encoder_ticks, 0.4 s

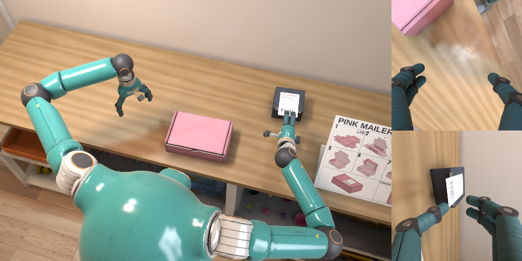R joints 35 60 -32 111 12 -43 56, 607 -266 124, 90 16 -40, 39 7 92, 27, tips 0 -22 144, 12 23 145, -12 23 146. L joints 74 77 -52 112 92 -94 21, 438 290 172, 2 0 -100, -86 50 -2, 105, tips 0 62 146, 12 -61 147, -12 -61 147. Torso joints 468. Base. Camera -322 -329 1459, 48 23 -84, 38 -92 -4
2448,2727,1683,3316,2186,1558,2689,27,0,-22,144,12,23,145,-12,23,146,2885,2927,1459,3320,3095,983,2291,105,0,62,146,12,-61,147,-12,-61,147,468,0,0,2048

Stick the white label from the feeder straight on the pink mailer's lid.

2437,2717,1686,3311,2162,1568,2695,32,0,-25,145,12,24,146,-12,24,147,2883,2925,1457,3318,3094,984,2290,106,0,63,146,12,-61,147,-12,-61,147,469,0,0,2048
